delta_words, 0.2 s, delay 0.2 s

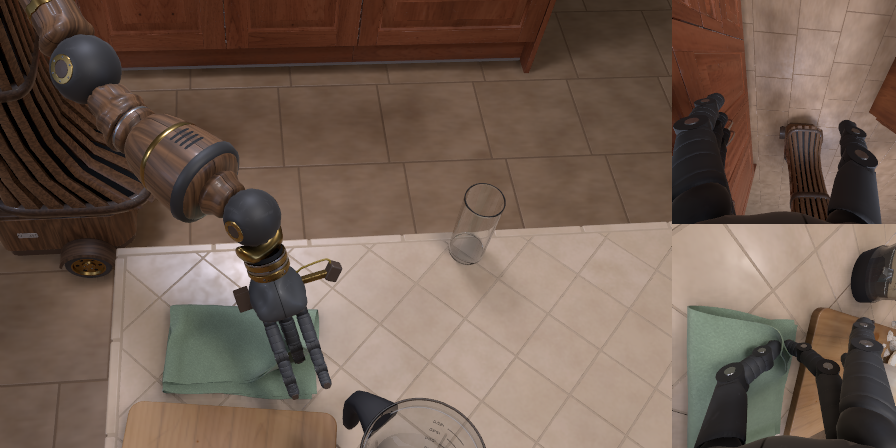R 12 1090 486, 28 86 -43, 23 -49 -84, 0, tips 0 -12 145, 23 84 143, 0 5 147, -23 77 145. L 92 1084 1634, 0 100 0, 10 0 -100, 126, tips 0 76 145, 23 -74 147, 0 -74 147, -23 -74 147. Camera 2036, 5 84 55, 100 -6 0

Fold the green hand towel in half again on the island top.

R right 8 down 24 near 12 tipnear 2 tipright 8t500525486i500505496m500466476r500500501 L left 1 away 2 tipaway 0
